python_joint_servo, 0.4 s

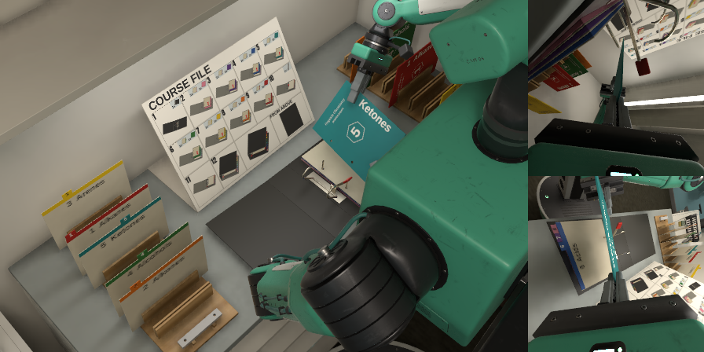R joints 63 70 -88 100 122 -61 18, 488 -319 1030, -13 65 -75, 15 76 64, 2. L joints 30 -7 -117 74 -79 -88 71, 344 -238 966, 84 -44 32, 15 76 64, 2. Torso joints 835. Base. Camera -86 574 2086, 42 -43 -79, -72 -70 0
right.servo_j([1.102, 1.219, -1.531, 1.738, 2.124, -1.061, 0.310])
right.gripper.move(0.002)
left.servo_j([0.528, -0.130, -2.035, 1.284, -1.372, -1.542, 1.240])
left.gripper.move(0.002)
torso.move(0.835)
base.move(0.000, 0.000, 0.000)

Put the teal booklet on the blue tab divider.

right.servo_j([1.097, 1.218, -1.532, 1.742, 2.130, -1.058, 0.311])
right.gripper.move(0.030)
left.servo_j([0.531, -0.131, -2.030, 1.286, -1.365, -1.536, 1.237])
left.gripper.move(0.000)
